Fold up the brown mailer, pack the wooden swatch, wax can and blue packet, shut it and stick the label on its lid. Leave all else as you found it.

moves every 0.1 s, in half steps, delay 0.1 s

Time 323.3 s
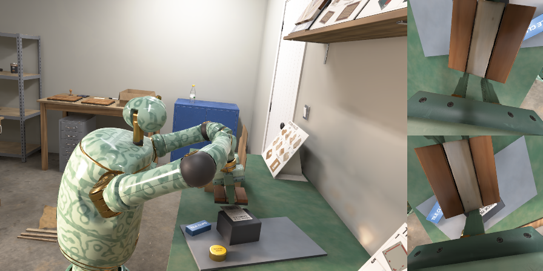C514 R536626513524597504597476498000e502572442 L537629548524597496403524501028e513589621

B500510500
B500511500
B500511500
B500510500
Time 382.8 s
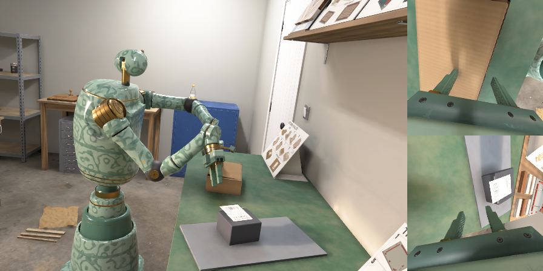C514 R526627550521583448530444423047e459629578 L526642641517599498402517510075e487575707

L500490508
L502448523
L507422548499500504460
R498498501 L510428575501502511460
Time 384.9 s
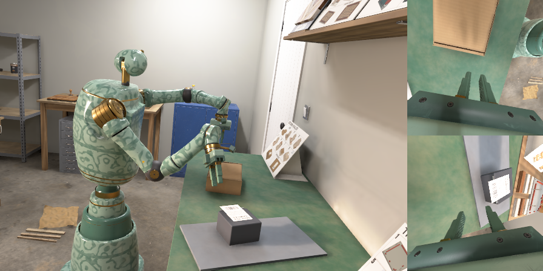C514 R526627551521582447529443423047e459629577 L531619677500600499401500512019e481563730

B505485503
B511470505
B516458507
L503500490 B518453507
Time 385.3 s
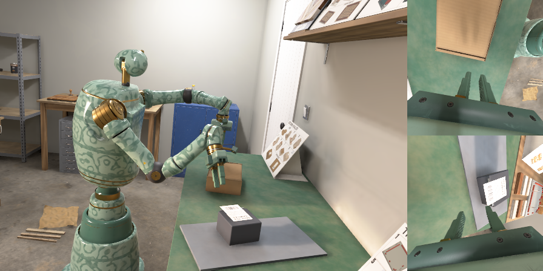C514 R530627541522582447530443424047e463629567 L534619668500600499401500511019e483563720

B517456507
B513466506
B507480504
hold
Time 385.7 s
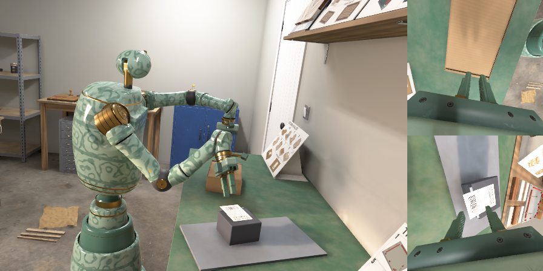C514 R538627528523582448532443424047e470629553 L539619654500600500400500509019e487563706

hold
hold
hold
hold
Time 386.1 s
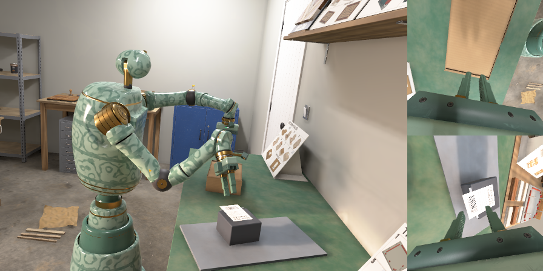C514 R537627529523582448532443424047e469629553 L538619655500600499400500509019e487563706

hold
hold
hold
hold
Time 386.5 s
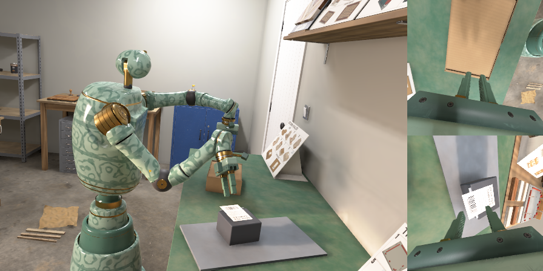C514 R537627529523582448532443424047e469629553 L538619655500600499400500509019e487563706

R500516494
R501534490499502502500e488512482
R502542484e486512482
R505538481e487510480
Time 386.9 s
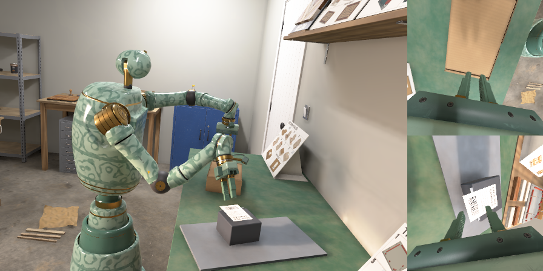C514 R538633527522582447531443424047e468631550 L538619655500600499400500509019e487564706

R506536479
R506532479500500500480
R503514488
R501494496501500498488
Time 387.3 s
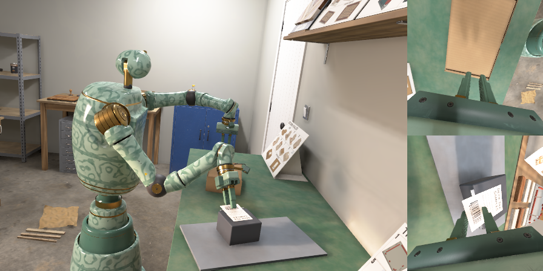C514 R539639523521582447532443424027e466632545 L538619655500600499400500509019e487564706

R502486499
R501486496498500499493
R501486498
R500486500500500500500
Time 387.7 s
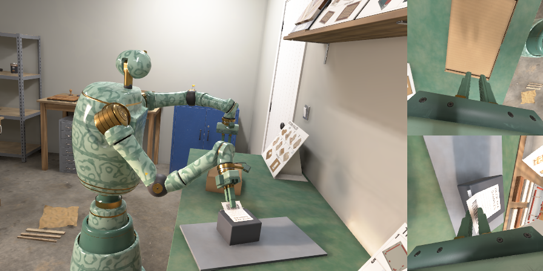C514 R539636522522582447531442424013e467631546 L538619655500600499400500509019e487564706

hold
hold
hold
R498500499500500500487
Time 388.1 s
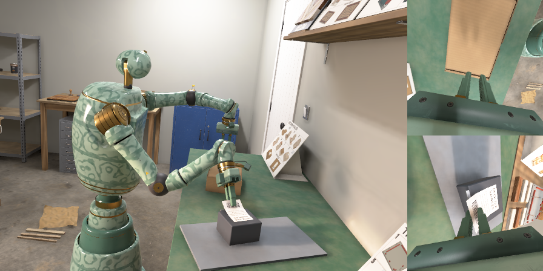C514 R540635522522582447531443424013e467631546 L538619655500600499400500509019e487564706

hold
hold
hold
hold
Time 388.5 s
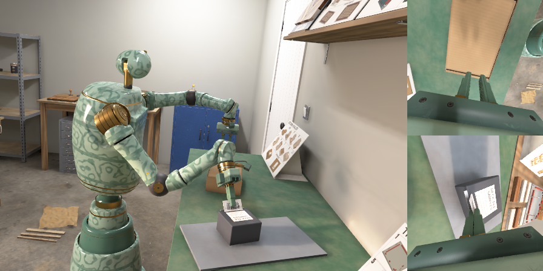C514 R540635522522581446531442425000e467631546 L539619655500600499400500509019e487563706

hold
R500488500
R502462492
R505438489e532472536
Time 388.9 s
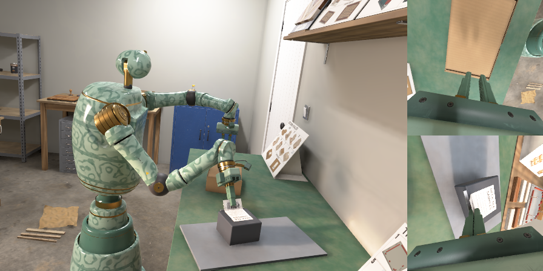C514 R540632521522582447531442424000e469630547 L538619655500600499400500509019e487564706

R505432491e535468547
R501430496e533464546
R498430499e531462544
R498430501e532458542
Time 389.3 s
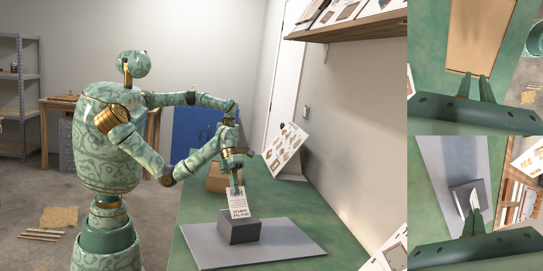C514 R541617520522582447531443424000e476622557 L538619655500600499400500509019e487563706

R499432502e531456540
R499448502e523462529
R498474501
hold
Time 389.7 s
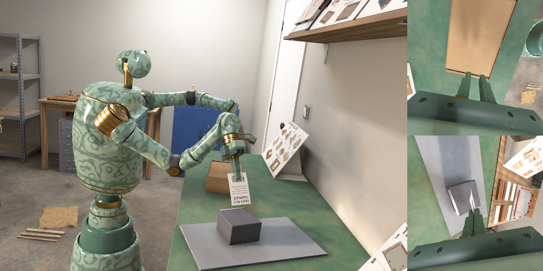C514 R540606520522582447531443424000e481615563 L538619655500600499400500509019e487563706

hold
hold
R500502552499486498500 L512500503
R500506604497472497500 L525500507
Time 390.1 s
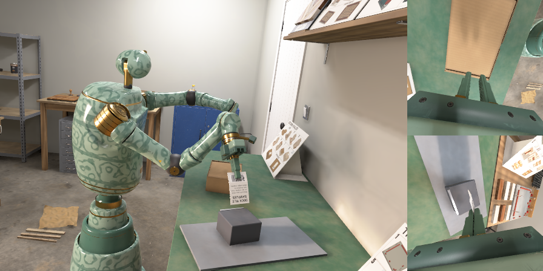C514 R540607524525581447534442426000e479616565 L540619655500600499400500510019e487564706

R500508627497464495500 L531502509
R500508629497464495500 L531502507500502500500
R499508624497464495500e465522544 L530502504
R499508624497464495500e467518537 L529500506
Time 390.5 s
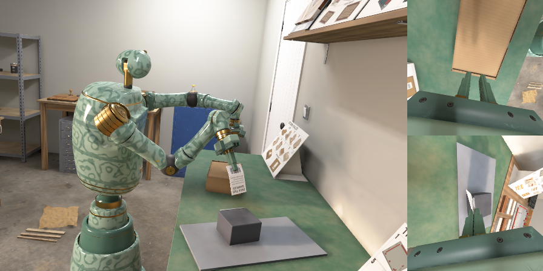C514 R541608551541579453549438439000e472621577 L546619657500600499401500510019e490565701

R498508626497464495500e469514535 L529502508
R500506629499464496500e478512521 L529502508
R500506629499464496500e488510507 L529502506
R498508628497464495500e496506499 L530500504502502499500
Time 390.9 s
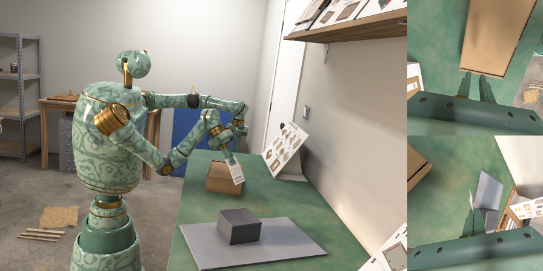C514 R540610578554576464561435455000e467624582 L553620659500600499401500510019e491566696

R498510628497462495500e501500498 L518500503
R497508630497462495500e503494503
R497508632499462496500e506488508
R497508632499462496500e511484511
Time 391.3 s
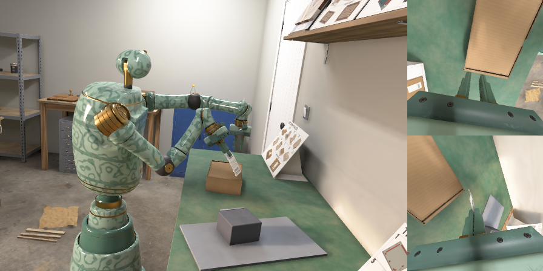C514 R540612606565573478568432475000e467623582 L555620659500600500401500511019e492567693

R499508632497462495500e521474506
R497510624498466493500e536466491
R494522575497478487500e532482465
R491538526499490481500e515510452 L499500496
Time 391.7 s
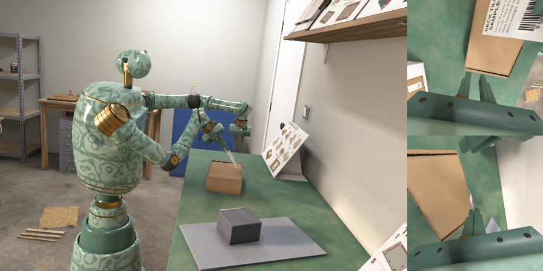C514 R539615630573568490568427492000e473618581 L555620659500600500401500511019e492567694

R489546503500496479500e501524451 L496506470
R487546501498500477500e498526456 L490514445
R483546502498500468500e493526457 L487520434
R479546502496498463500e484530460 L487524436
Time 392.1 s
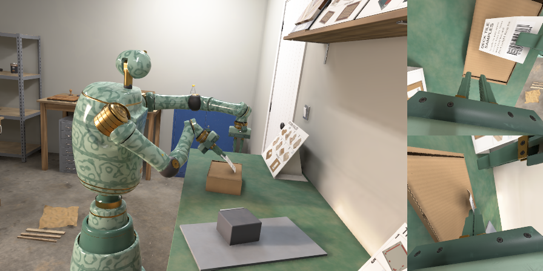C514 R536625630584553490553415494000e472623571 L554623650500600500401500511019e493568689

R477544502495498465500 L484526437
R477542502498500470500 L482530437
R483536502500500479500 L484532439
R490532499499500487500 L484534444
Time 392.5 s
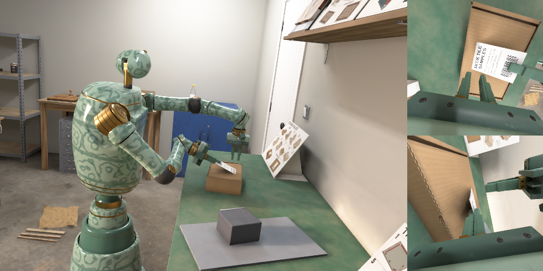C514 R532634631594533490533406496000e469628566 L551629637500600501401500511019e495571681

R496518501 L485544456
R498506499 L487550472
L492540485
L497524495
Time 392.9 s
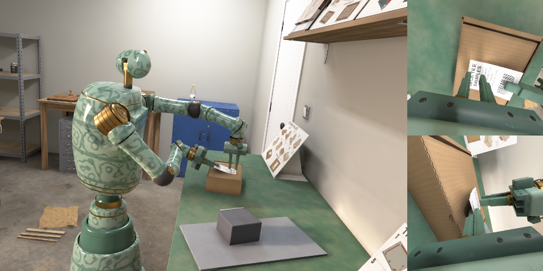C514 R531637631594531489531405496000e468629566 L549639630500600501401500511019e495577676

L500516500
L500516500
hold
hold
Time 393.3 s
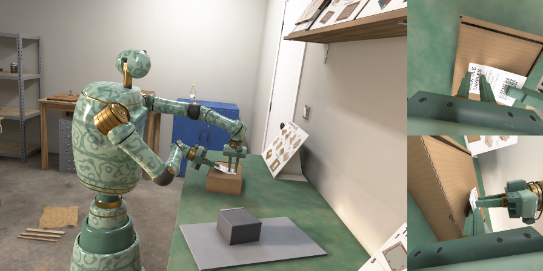C514 R532637631594531489531405496000e468629566 L549641630501600501401501511020e495578676

L499512502499500502500
hold
hold
R499496502500500500512
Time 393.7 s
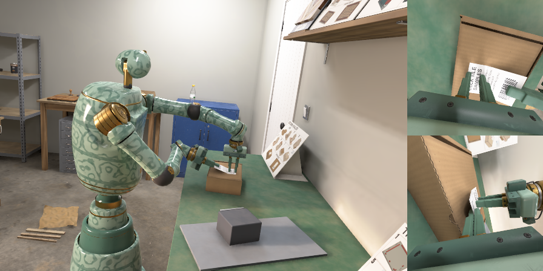C514 R532637631594531490531405496000e468629566 L549641630501600500401500511019e495578676

R500492500
hold
R496496501
R479492502
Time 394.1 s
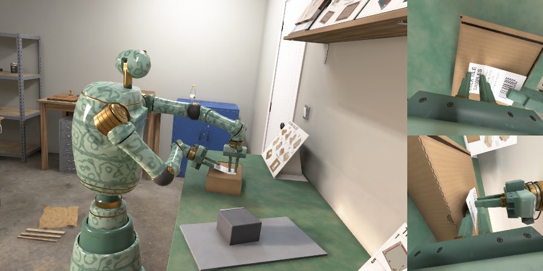C514 R531636631594531490531405496012e468629566 L549641630501600500401501511019e495578676

R465486505
R459484505
R459482497 L498510501
R469466462e489516474 L491496502
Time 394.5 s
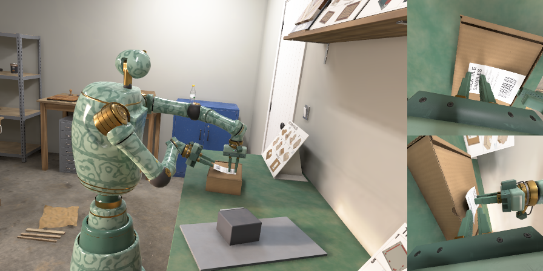C514 R523633631594531490531405496012e464632567 L549641630501600500401501511020e495578676

R480446424500502500540e496514447 L482482503
R485434405500502500540e495512434 L470478504
R482432402498500499540e493510436 L459482505
R482434402498500499540e492508440 L455490506
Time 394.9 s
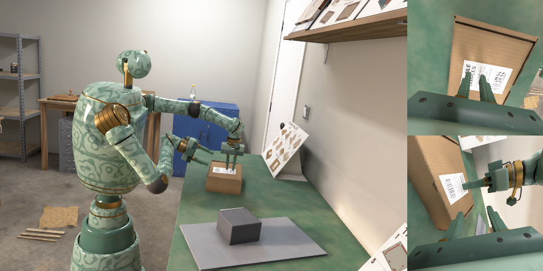C514 R519620613594531490531405496066e463635554 L543637630500600500401500511019e494575683

R486440409500502500540e491506450 L455496506e494484536
R493460442501502498518 L461504506
R496484478 L468514504
R499496496498502499500 L482518503
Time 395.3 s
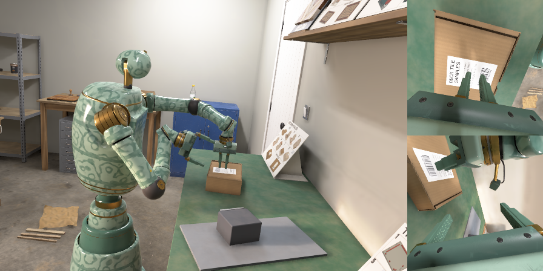C514 R516611601595531490531405496110e462636547 L535638631500600500401500511019e493573689

R500500500 L495518503
L498516499
L499514498
hold
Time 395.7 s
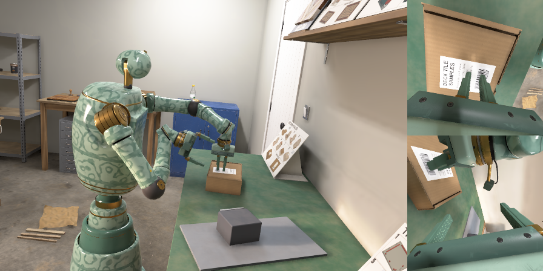C514 R516611601595531490531405497110e461636548 L534641632500600500401500511019e493575689

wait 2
L498510499
hold
R502500499
hold
